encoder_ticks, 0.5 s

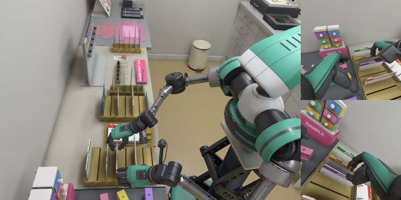R joints 69 23 -71 89 25 -79 69, 606 -42 122, 14 -1 -99, 98 -13 14, 13, tips 15 33 124, 24 61 125, 6 61 125, -10 40 66, -21 39 60. L joints 31 24 -14 107 44 -77 37, 547 114 171, 0 -56 -83, -100 0 -1, 96, tips 15 12 123, 21 -106 124, 4 -106 125, -13 -107 122, -28 -104 102. Torso joints 301. Base. Camera 640 632 1001, -18 -73 -65, -98 16 9
2831,2314,1239,3058,2333,1148,2832,13,15,33,124,24,61,125,6,61,125,-10,40,66,-21,39,60,2398,2321,1892,3270,2549,1166,2472,96,15,12,123,21,-106,124,4,-106,125,-13,-107,122,-28,-104,102,301,0,0,2048

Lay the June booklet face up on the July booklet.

2824,2325,1233,3067,2326,1169,2819,13,15,32,124,24,60,125,6,61,126,-10,40,66,-21,39,59,2398,2321,1892,3270,2549,1166,2472,96,15,12,123,21,-106,124,4,-106,125,-13,-107,122,-28,-104,102,301,0,0,2048
